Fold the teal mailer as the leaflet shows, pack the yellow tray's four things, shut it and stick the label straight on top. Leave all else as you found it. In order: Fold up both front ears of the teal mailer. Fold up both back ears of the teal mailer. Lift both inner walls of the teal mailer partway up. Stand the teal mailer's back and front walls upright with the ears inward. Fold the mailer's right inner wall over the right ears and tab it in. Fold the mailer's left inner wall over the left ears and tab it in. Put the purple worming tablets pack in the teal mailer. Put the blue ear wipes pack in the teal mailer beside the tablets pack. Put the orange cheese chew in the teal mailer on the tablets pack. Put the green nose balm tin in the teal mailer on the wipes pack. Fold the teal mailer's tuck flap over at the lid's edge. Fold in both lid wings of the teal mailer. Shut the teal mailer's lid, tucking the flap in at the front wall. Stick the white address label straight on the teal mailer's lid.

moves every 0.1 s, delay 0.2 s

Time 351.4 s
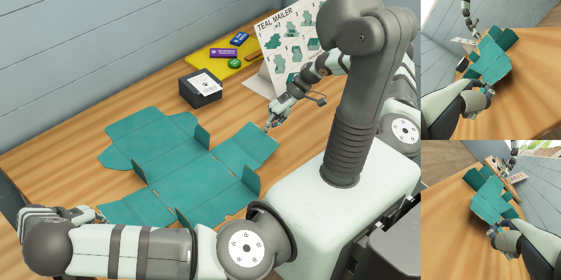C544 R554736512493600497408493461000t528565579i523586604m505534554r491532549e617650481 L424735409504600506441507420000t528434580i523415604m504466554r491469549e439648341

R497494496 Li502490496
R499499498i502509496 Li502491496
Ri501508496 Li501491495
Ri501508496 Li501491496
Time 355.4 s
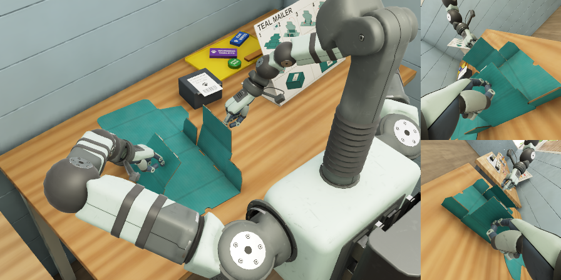C544 R523722495500600500408500461000t528565579i525594601m505534554r491532549e601640482 L456721442500600500440501420000t528434580i524406602m504466554r491469549e444638363

R541506529499500504500i500499500 L463502469501500499500i501499499
R541507530499500503500i499498501 L462503468501500499500
R541507530499500502500 L463506468502500498500
R540504530499500502500 L463507469502500498500i500501501
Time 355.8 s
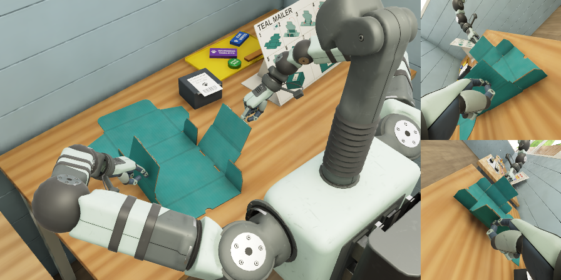C544 R541725508495600498408495461000t528565579i525593602m505534554r491532549e611643481 L440723429502600502440503420000t528434580i525406601m504466554r491469549e442639352

R541501530 L463506469502500499500i499502501
R536497526 L463503469
R520497515 L463500469501500500500
R506498504 L467497473
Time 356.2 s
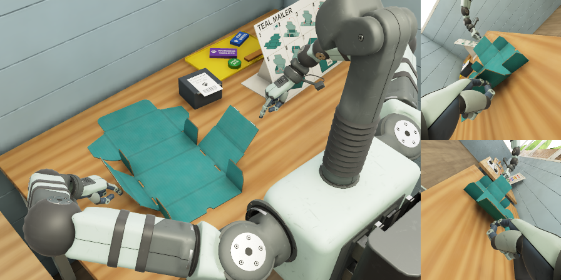C544 R556726519493600498408493461000t528565579i524592602m505534554r491532549e616645480 L426725417504600505440506420000t528434580i524407602m504466554r491469549e440642345

L481498484
hold
hold
hold
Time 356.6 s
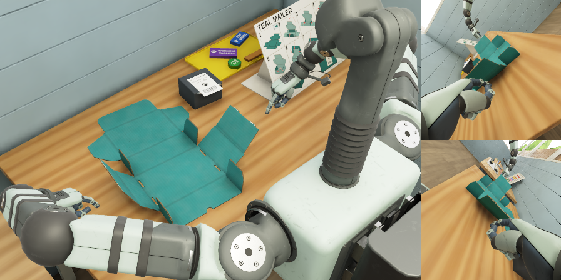C544 R557725520494600498408493461000t528565579i524592602m505534554r491532549e615645480 L417725410504600505440507420000t528434580i524408602m504466554r491469549e440643343

hold
R490482493500502499500 L499478505494502505500
R478467487501504497500e500484496 L498458512488503509500e511467526
R468469480501503497500 L500449517485503512500e516462534
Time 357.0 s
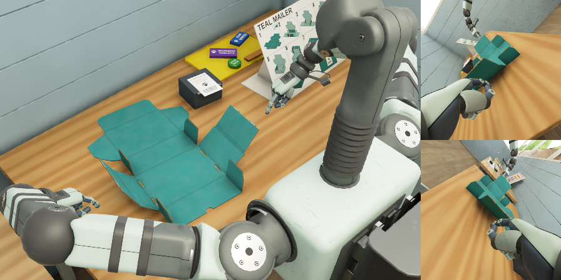C544 R555723519494600498408494462000t528565579i524592602m505534554r491532549e616643480 L417722411502600502439503421000t528434580i524408602m504466554r491469549e441640345

R462482474500502498500 L505454520485503512500e520465539
R457492471500501499500 L515468530486502511500
R455498469501500499500 L525484539487501511500
R454500469501500499500 L529496541488500510500
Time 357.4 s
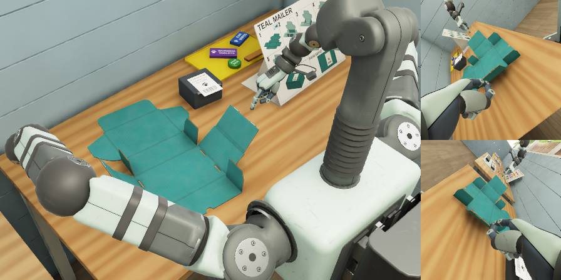C544 R537714508498600499406497465000t528565579i524592602m505534554r491532549e612638479 L420702422483596479439473426000t528434580i524408602m504466554r491469549e449625360

R454500468 L527504536490500508500
R455500468 L516518520494500505500
R454499468500500499500 L504532505
R454500467 L494536493
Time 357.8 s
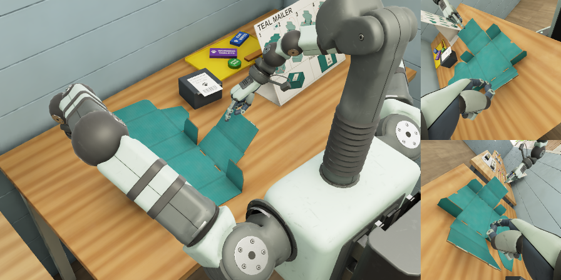C544 R519714497498600499406498465000t528565579i524592602m505534554r491532549e600636481 L428705434473591467442458430000t528434580i524408602m504466554r491469549e457624378

R456503469e463506500 L488534489
R465514476501500500500 L489532490502500499500
R475527483 L494533493503500498500
R485539491 L499533497505500496500
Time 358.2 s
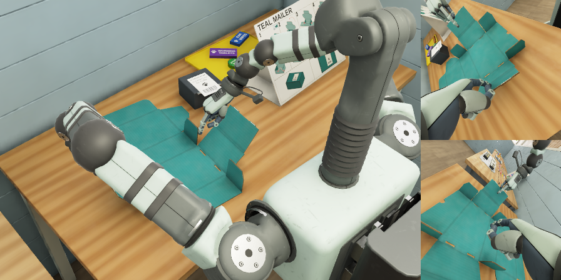C544 R500719483500600500406500465000t528565579i524592602m505534554r491532549e585638480 L424722431474591468442459430000t528434580i524408602m504466554r491469549e453632378

R492549496 L503533500507500494500
R496554498 L506533501509500493500
R497552498 L507532502511500492500
R498537499 L508529502512500490500
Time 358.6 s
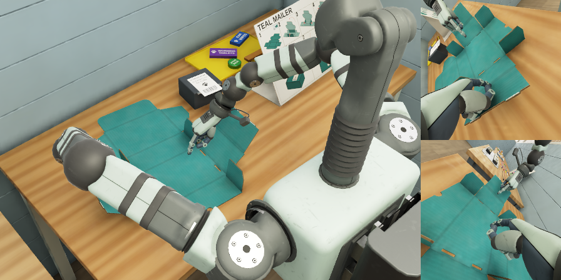C544 R496740482500600500406500465000t528565579i524592602m505534554r491532549e576649481 L425737432483596478439473426000t528434580i524408602m504466554r491469549e448643376

R500521499e495520500 L507526502512500490500
R501511499 L505522501512500490500i501500500
R502509500 L504517499511500491500
R505505498499500500500 L506510496507499495500
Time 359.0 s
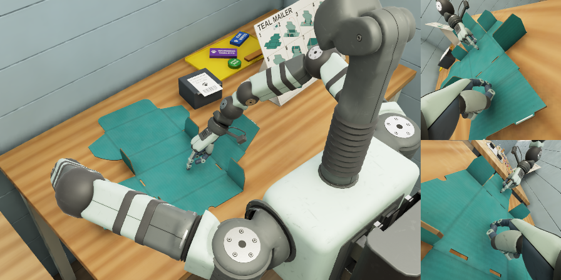C544 R495749482500600500406500465000t528565579i524592602m505534554r491532549e573658481 L428747433496600494436493423000t528434580i524408602m504466554r491469549e443655370

R509504496499499499500 L511505492
R514504493500497499500i501500500 L518503488499498500500e495496485
R519503491501496499500i501499500 L524503483498497501500
R522503489501496499500 L528503481498497501500
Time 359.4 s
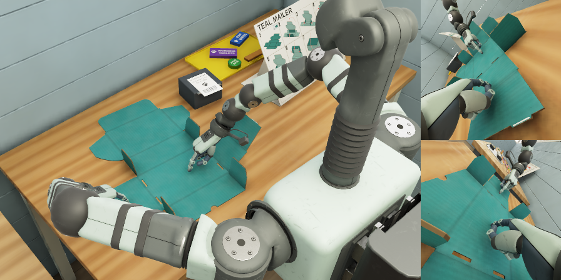C544 R497749481499600499407498464000t528565579i523594602m505534554r491532549e575658482 L431749431501600501438502422000t528434580i523408602m504466554r491469549e441658364

R521502489500497498500 L527502481498497501500i502500500
R517502491500497498500i502497501 L522502485
R512500494 L516500489498499501500i502500500
R507490496i502497501 L510490495i502500500
